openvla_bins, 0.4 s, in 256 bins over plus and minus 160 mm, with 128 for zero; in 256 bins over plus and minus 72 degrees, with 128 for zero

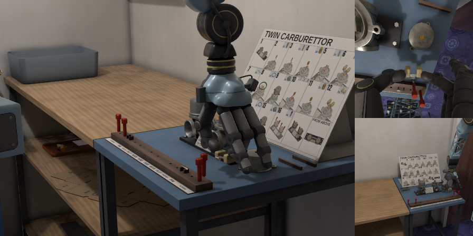R 101 76 1269, 5 98 21, 59 14 -80, 33, tips 0 -31 158, 30 96 176, 0 26 160, -30 103 174. Base. Camera 1232, -3 -97 -24

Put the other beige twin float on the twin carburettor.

134 70 162 128 135 130 32 128 128 128 128 128 128 128 128 128 128 128 128 128 128 128
